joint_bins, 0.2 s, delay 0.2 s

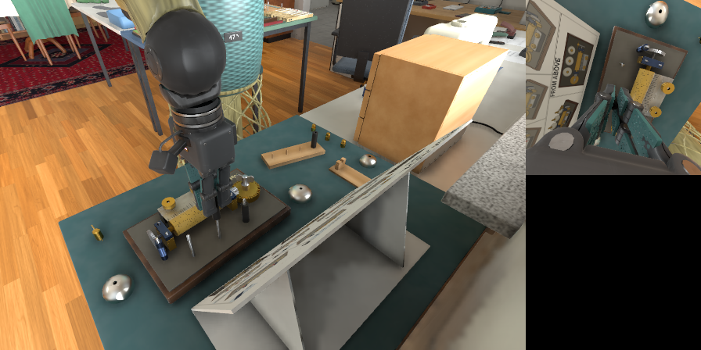R joints 141 14 6 104 -23 -40 89, 741 -279 136, 0 1 -100, -97 -25 0, 8. Torso joints 575. Base. Camera 1069 -358 470, -67 35 -65, 47 88 -1

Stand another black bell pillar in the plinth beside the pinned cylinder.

126 128 128 128 128 130 128 0 128 128 128 128
